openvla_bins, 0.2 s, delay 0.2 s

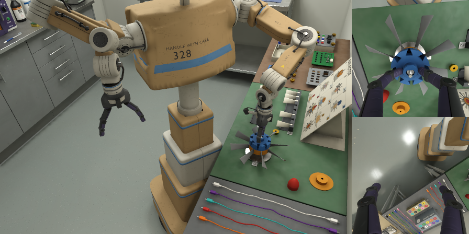R -183 28 1002, 8 77 64, 90 -33 28, 126, tips 0 -74 146, 0 74 147. L 378 88 1297, 8 77 63, 43 -60 67, 33, tips 0 25 145, 0 -24 146. Base. Camera 1809, -8 -77 -63

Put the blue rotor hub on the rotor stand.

128 128 128 128 128 128 255 128 128 128 128 128 128 128 127 127 128 128 128 97 128 128 128 128 127 128 128 128 128
